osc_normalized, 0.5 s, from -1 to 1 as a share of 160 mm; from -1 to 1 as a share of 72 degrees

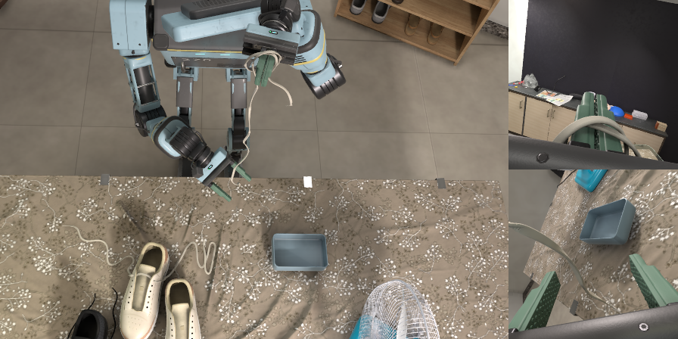R 544 80 180, 50 75 -42, 49 -65 -58, 78. L 582 97 795, 96 -24 11, -24 -97 0, 2. Camera 1219 -3 1694, -44 8 -90, 2 100 8

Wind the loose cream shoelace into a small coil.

[0.003, 0.000, 0.007, 0.000, 0.001, -0.004, 0.99, 0.000, 0.000, 0.000, 0.000, 0.000, 0.000, 0.89]
